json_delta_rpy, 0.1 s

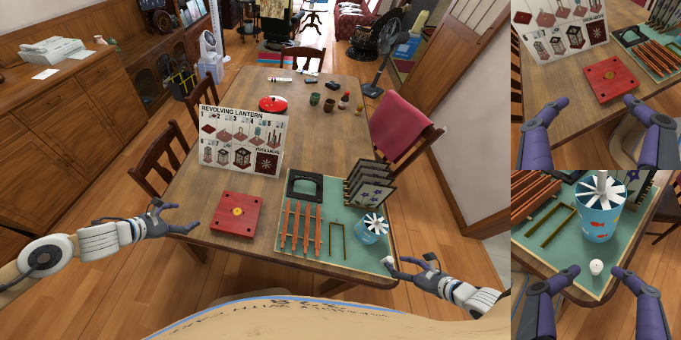R 183 -507 796, 62 9 -78, 14 -99 0, 46, tips 0 -31 146, 0 31 147. L 400 165 932, 51 -53 -68, -72 -69 0, 83, tips 0 50 146, 0 -49 147. Base. Head -9 51. Camera 87 -13 1505, 62 -10 -78, -16 -99 0

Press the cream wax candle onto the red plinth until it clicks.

{"right": {"position": {"x": 2.7, "y": 0.1, "z": -7.0}, "grip": 0.30, "thumb": {"thumb_x": 0.0, "thumb_y": 2.3, "thumb_z": 0.0}, "index": {"index_x": 0.0, "index_y": -2.0, "index_z": 0.0}}}
